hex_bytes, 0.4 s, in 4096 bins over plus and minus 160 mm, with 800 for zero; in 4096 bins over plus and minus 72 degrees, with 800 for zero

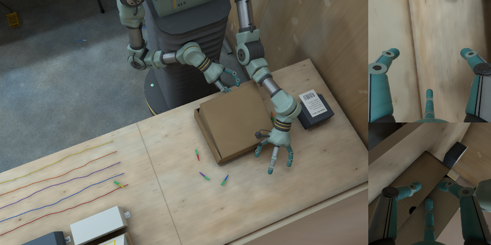R 210 1151 567, 76 44 -49, 40 -90 -19, 41, tips 0 -29 146, 25 14 147, -25 13 147. L 352 1151 238, -14 64 -75, -62 53 57, 134, tips 0 76 146, 65 -37 147, -64 -37 147. Base. Camera 1243, 0 94 34, 100 0 0

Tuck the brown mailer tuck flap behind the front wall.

7FB7D4814800800800B428008008008008008008008008008008008008008008000CD800800800800800800800800800800800800
